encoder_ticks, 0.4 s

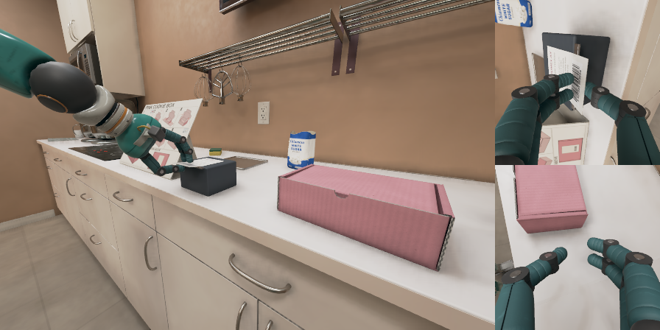R joints 107 80 -99 104 -58 37 -130, 539 -180 1069, 38 55 -74, 91 -35 21, 25, tips 0 -22 146, 12 20 147, -12 20 147. L joints 120 109 -136 124 -147 22 -108, 480 413 996, 78 -10 -62, -62 6 -78, 10, tips 0 14 146, 12 -12 147, -12 -12 147. Torso joints 483. Base. Head 31 13. Camera 188 48 1090, 83 50 -23, 52 -86 0
3268,2955,925,3228,1388,2468,564,25,0,-22,146,12,20,147,-12,20,147,3418,3286,496,3458,375,2297,825,10,0,14,146,12,-12,147,-12,-12,147,483,0,0,2048,2402,2197

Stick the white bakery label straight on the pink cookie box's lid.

3271,2957,926,3229,1387,2469,565,25,0,-22,146,12,21,147,-12,21,146,3382,3288,554,3456,420,2303,786,0,0,6,146,12,-4,146,-12,-4,146,482,0,0,2048,2402,2197
